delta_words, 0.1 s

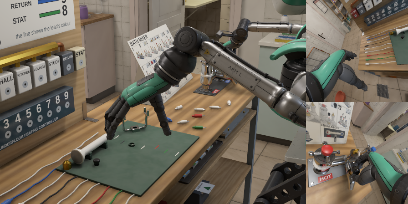R 336 539 1839, 0 100 0, -30 0 95, 25, tips 15 27 124, 23 67 125, 6 68 125, -10 43 56, -22 42 51. L -31 375 796, -1 100 1, 100 1 -1, 96, tips 15 12 123, 21 -106 124, 4 -106 125, -13 -107 122, -28 -104 102. Base. Camera 648, 0 36 93, 100 0 0

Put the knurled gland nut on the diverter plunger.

R left 2 down 1 away 2 cw 16 close 15t501513497i499495499m500495498r500499500l501499500 L left 1 away 1
